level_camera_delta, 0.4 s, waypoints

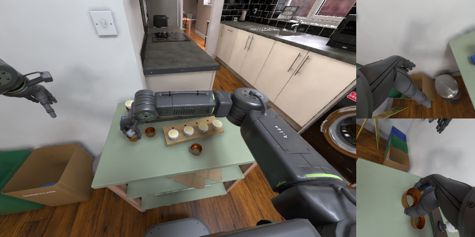R -184 389 301, 0 100 0, -90 0 43, 45, tips 13 9 105, 20 66 105, 5 66 105, -8 34 49, -18 34 44. L -446 270 329, 0 100 0, 61 0 -80, 81, tips 13 10 103, 18 -89 104, 3 -90 105, -11 -90 102, -24 -88 86. Base. Head -9 44. Camera 492, 0 70 71, 100 0 0

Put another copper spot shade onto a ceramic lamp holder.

R534478602500500500485t500512499i499495500m500494499r500501499l500501499 L500500500500500500500 B500500500 E499500
